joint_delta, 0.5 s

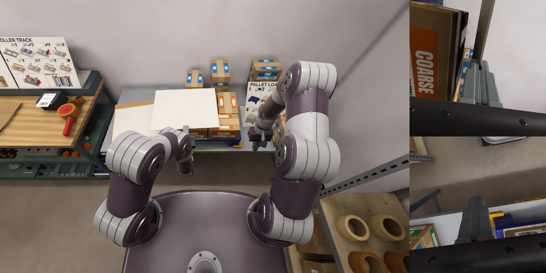R joints 9 36 21 103 -2 30 -7, 393 -245 233, -17 1 -99, 0 100 1, 0. L joints -25 44 82 57 28 -92 -89, 505 97 231, 100 5 0, 0 0 100, 2. Torso joints 786. Base. Head 0 58. Camera 12 -1 947, 53 0 -85, 0 -100 0

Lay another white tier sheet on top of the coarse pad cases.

R500500500500501500500500 L330577417434636559455498 B500500500 E499500
